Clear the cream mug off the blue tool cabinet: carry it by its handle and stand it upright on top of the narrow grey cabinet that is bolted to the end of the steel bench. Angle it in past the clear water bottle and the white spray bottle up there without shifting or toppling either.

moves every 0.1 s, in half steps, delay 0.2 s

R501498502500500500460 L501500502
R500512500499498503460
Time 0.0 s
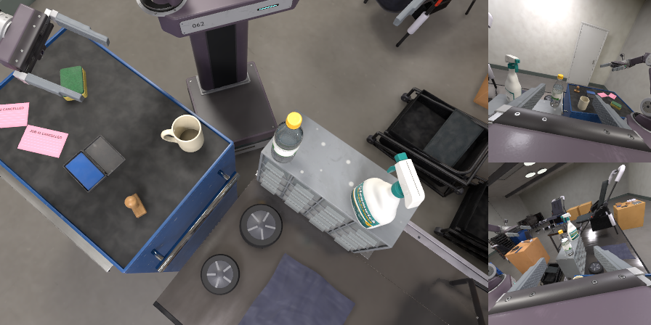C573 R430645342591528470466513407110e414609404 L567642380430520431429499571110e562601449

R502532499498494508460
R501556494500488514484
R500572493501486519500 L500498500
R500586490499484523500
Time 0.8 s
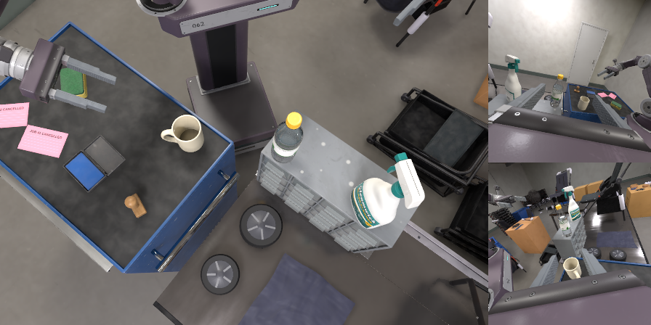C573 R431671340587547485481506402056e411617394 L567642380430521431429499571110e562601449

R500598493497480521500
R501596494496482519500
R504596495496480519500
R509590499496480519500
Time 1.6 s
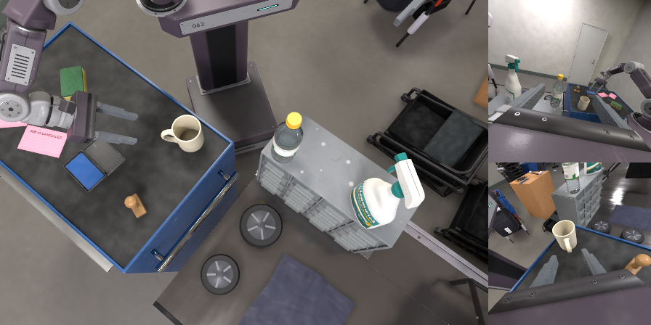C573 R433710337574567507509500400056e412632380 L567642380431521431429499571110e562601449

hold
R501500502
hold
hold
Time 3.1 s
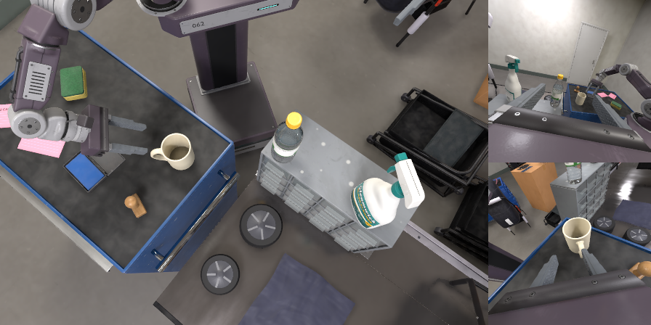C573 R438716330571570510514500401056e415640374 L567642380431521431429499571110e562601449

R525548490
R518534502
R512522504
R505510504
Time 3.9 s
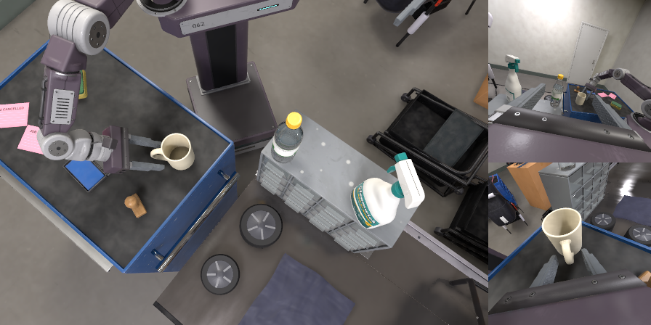C573 R445729326571570510514500401056e418648370 L567642380430521431429499571110e562601449

R499498503499500498460
R499498503500500500460
R499498503500500500473
hold
hold
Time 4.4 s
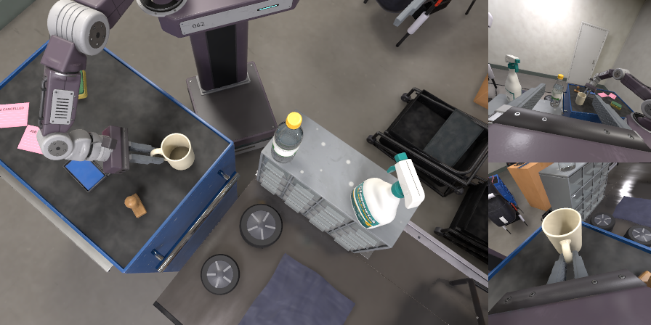C573 R445729326571569510514499401016e418648370 L567642380430521431429499571110e562601449

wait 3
R501498502
R501496502
R501482502
R501466502502500499500
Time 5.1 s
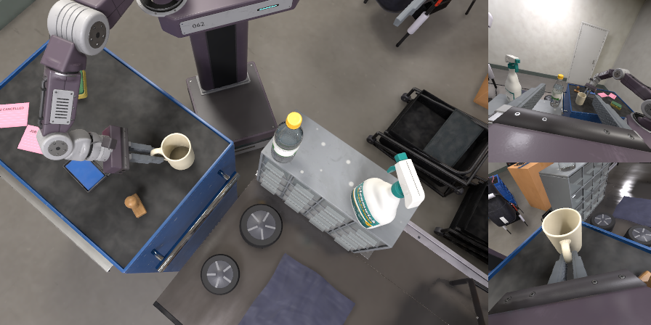C573 R445729326571569510514499401014e418648370 L567642380430521431429499571110e562601449

R507446503
R509436503
R508456502
R504482502
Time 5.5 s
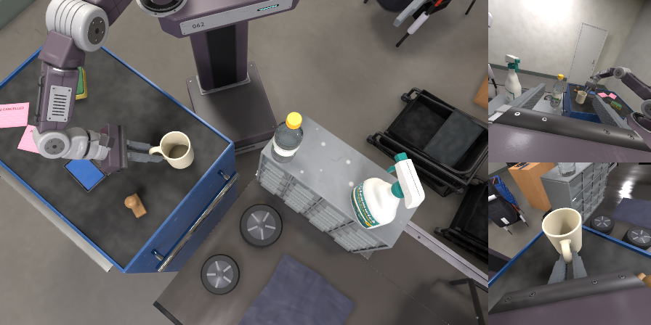C573 R445721326571570510514500401014e419642371 L567642380430521431429499571110e562601449

hold
hold
hold
hold
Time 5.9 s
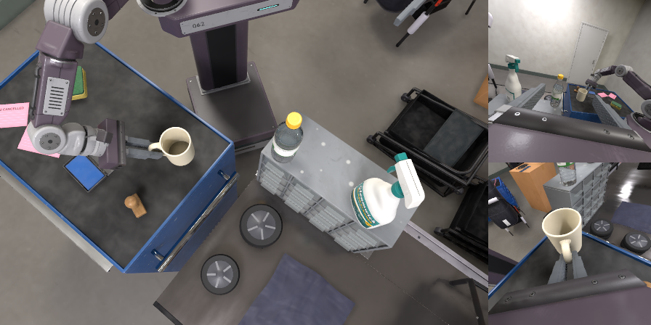C573 R446718326571570510514500401014e420641371 L567642380430521431429499571110e562601449

R520488511499502498500
R540482516499504498500
R560474524499506498500
R573468530501508497500
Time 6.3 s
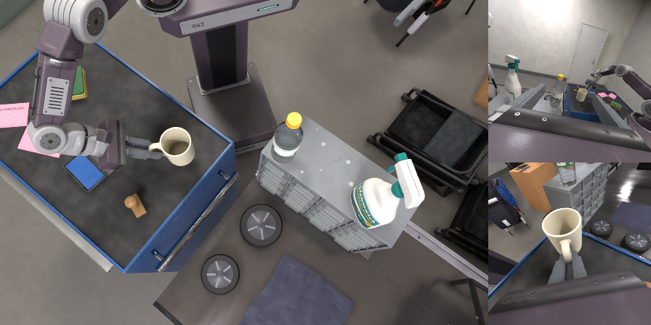C573 R449717327571569509513500401014e422636373 L567642380430521431429499571110e562601449

R582464536502508499500
R587464540502510499500
R590464543501510497500
R589462546501510497500
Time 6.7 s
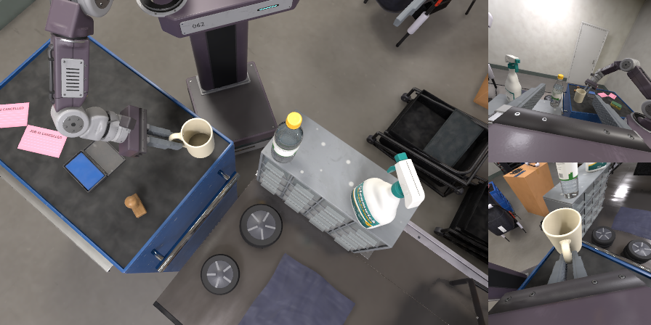C573 R465711333572570504506500400014e431622379 L567642380430521431429499571110e562601449

R587462547501510497500
R586464548501510497500
R586464548501512497500
R587464547501512497500
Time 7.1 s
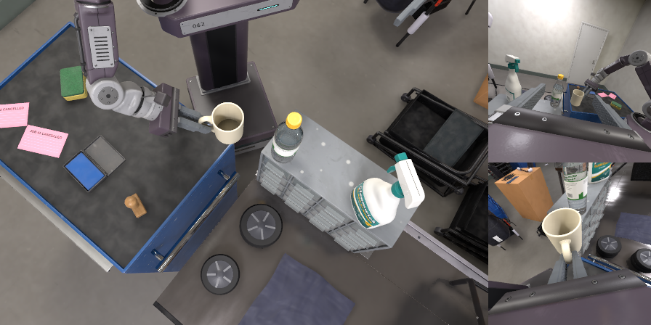C573 R484704342572570498498500400014e441610389 L567642380430521431429499571110e562601449

R589466546501514497500
R589468541501516497500
R591468535501518497500
R595468525501520497500
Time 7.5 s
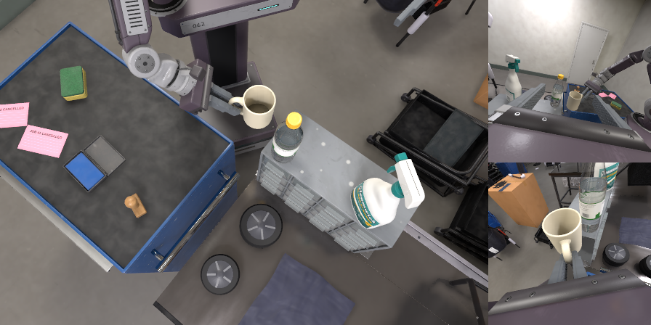C573 R503698351571570490487500401014e450602402 L567642380430521431429499571110e562601449

R598470509499524496500
R598472491499530496500
R591476474501534497500
R583482463501534497500
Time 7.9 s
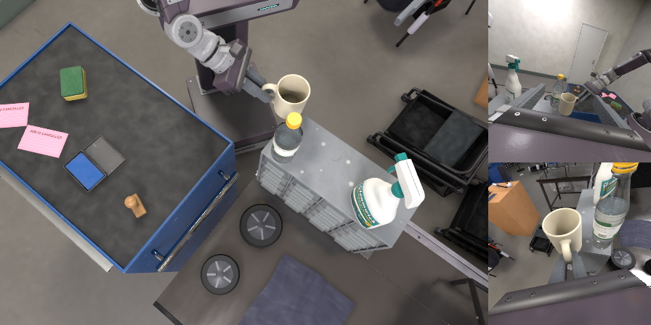C573 R523693354568570478470500405014e458600410 L567642380430520431429499571110e562601449

R573486458498534497500
R563490455498536497500
R553494454499536496500
R546500454499536496500
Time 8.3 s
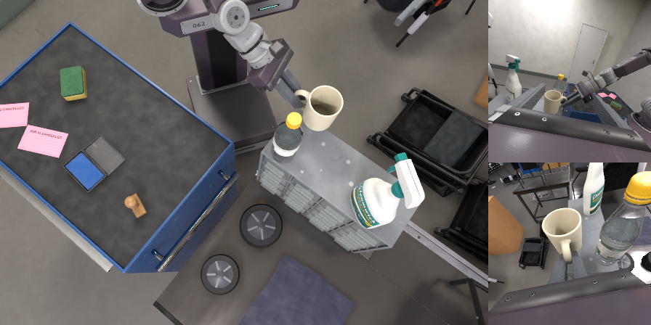C573 R540691346560570461446499416014e468603409 L567643380431521431429498571110e562601449

R542506455499536498500
R538510457498536497500
R533514463497534495500
R527516472496532498500
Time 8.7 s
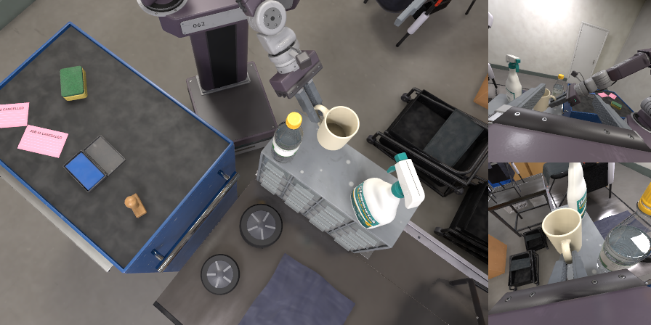C573 R550694337547571447426500433014e479609406 L567643380431521431429499571110e562601449

R520518479496528498500
R514518485498524497500
R508516490498520497500
R504514495499516498500
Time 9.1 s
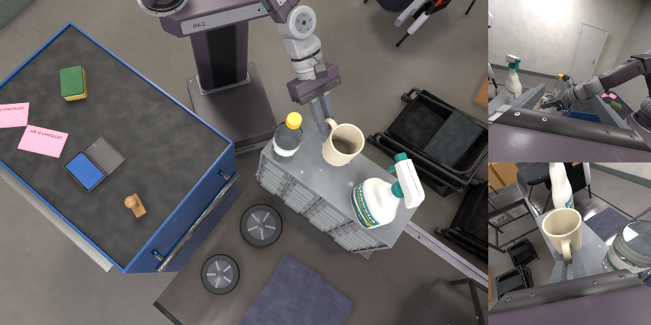C573 R555699332534570437412500452014e488616405 L567643380431520431429498571110e562601449

R501510497499512498500
R499508498499510498500
R500502500497504499500
hold
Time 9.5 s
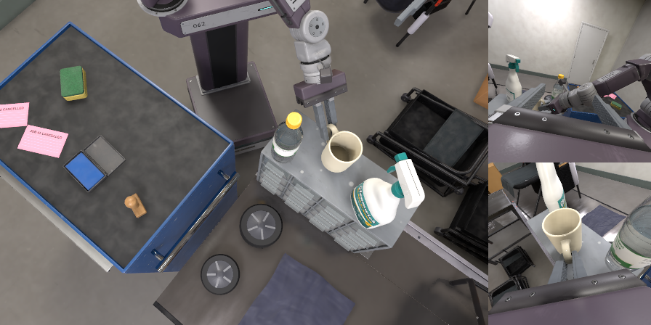C573 R556703331527570434407500462014e492620404 L567643380430520431429498571110e562601449

hold
hold
hold
hold
R496494501
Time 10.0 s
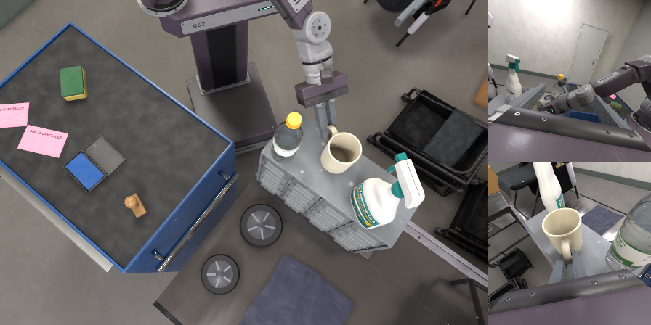C573 R556703331526569433407500463014e492620404 L567642380430520431429498571110e562601449

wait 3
R497498502
R497504502
R497508502
R497508499
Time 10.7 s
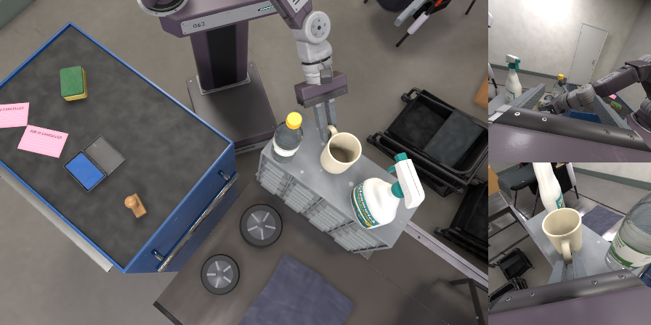C573 R556704330527569433407500463014e492621404 L567642380430520431429498571110e562601449

R497506499
R498506501
R497508502
R497506502
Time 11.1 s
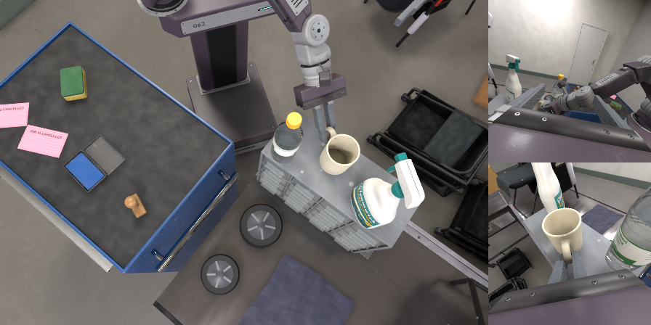C573 R556706330527569433407500463014e493622404 L567643380430520431429498571110e562601449

R497496502
hold
hold
hold
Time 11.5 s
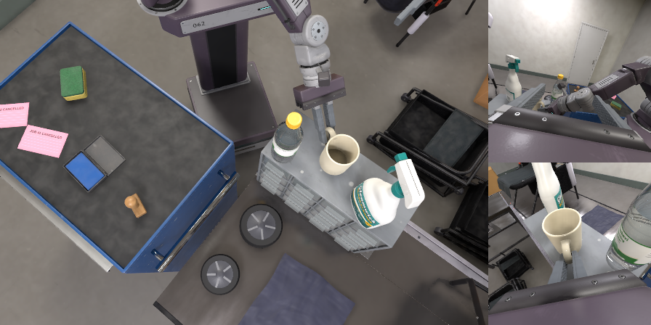C573 R556706331527569433407500463014e493622404 L567642380430520431429499571110e562601449

hold
hold
R497498502500500500530
hold
hold
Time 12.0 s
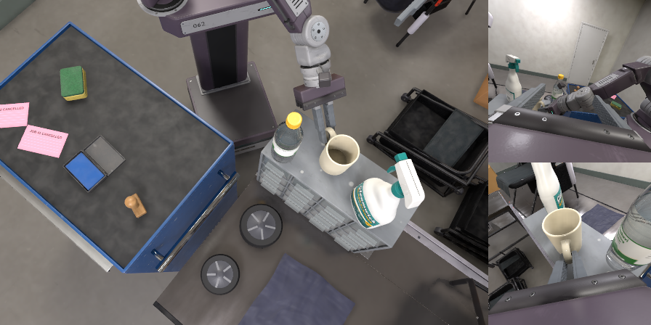C573 R556706330526569433407500463014e493622404 L567642380430520431429499571110e562601449

hold
R496492508
R489474522
R481452540
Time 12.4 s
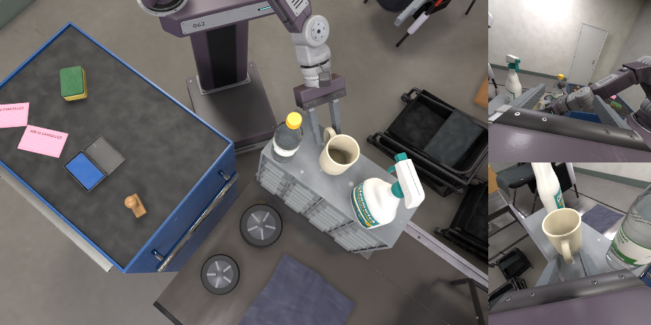C573 R556706330526569433407500463044e493621404 L567642380430520431429499571110e562601449

R475430553
R475422556
R478424546
R484442533
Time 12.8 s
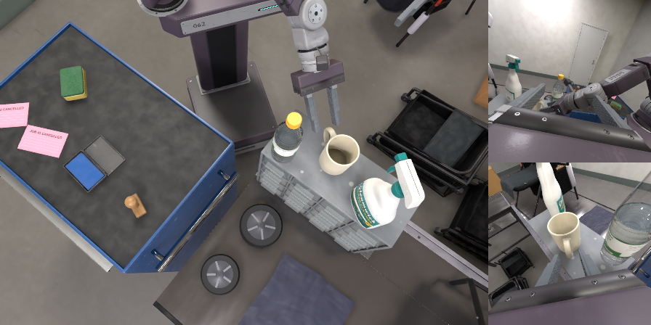C573 R552695339527569433407500463044e486611412 L567642380430520431430498571110e562601449

R491470516
hold
hold
hold
